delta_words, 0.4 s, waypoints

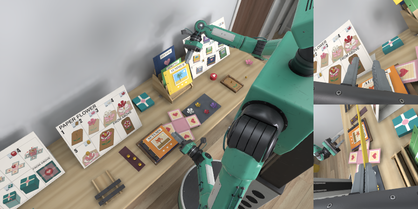R 189 959 1012, -36 64 -68, -51 47 72, 1. L 116 1138 623, -70 -7 71, 46 72 52, 26. Base. Camera 2068, 1 81 59, 100 -1 0

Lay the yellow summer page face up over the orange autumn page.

R left 62 down 41 near 111 tipnear 20 cw 10 tipright 18 close 1 L right 56 up 31 away 50 tipnear 3 cw 5 tipleft 28 B500500500
